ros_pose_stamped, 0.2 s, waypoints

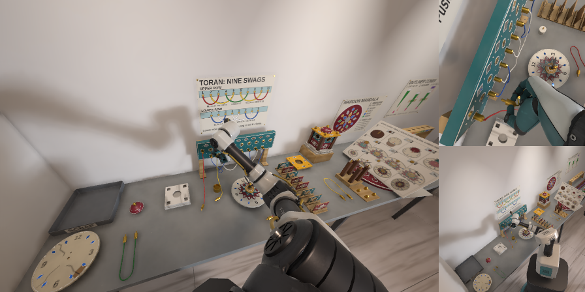R 501 -479 214, 64 36 -68, -37 -63 -69, 2, tips 19 34 106, 18 57 108, 7 45 63, -10 43 56, -22 42 51. Base. Head -45 35. Camera 57 -68 717, 58 -58 -58, -71 -71 0
pose: {position: {x: 0.5005, y: -0.4793, z: 0.2144}, orientation: {x: -0.862, y: 0.308, z: -0.264, w: 0.303}}
gripper: {position: 0.0023}
thumb: {thumb_x: 0.0186, thumb_y: 0.0338, thumb_z: 0.1063}
index: {index_x: 0.0184, index_y: 0.0567, index_z: 0.1080}
middle: {middle_x: 0.0066, middle_y: 0.0454, middle_z: 0.0625}
ring: {ring_x: -0.0100, ring_y: 0.0432, ring_z: 0.0557}
little: {little_x: -0.0219, little_y: 0.0420, little_z: 0.0511}
base: {forward: 0.0000, left: 0.0000, turn_left: 0.000}
head: {pan: -0.784, tilt: 0.610}

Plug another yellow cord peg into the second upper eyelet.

pose: {position: {x: 0.5265, y: -0.4782, z: 0.2090}, orientation: {x: -0.854, y: 0.308, z: -0.280, w: 0.312}}
gripper: {position: 0.0000}
thumb: {thumb_x: 0.0195, thumb_y: 0.0408, thumb_z: 0.1033}
index: {index_x: 0.0194, index_y: 0.0497, index_z: 0.1040}
ring: {ring_x: -0.0101, ring_y: 0.0434, ring_z: 0.0553}
little: {little_x: -0.0216, little_y: 0.0420, little_z: 0.0511}
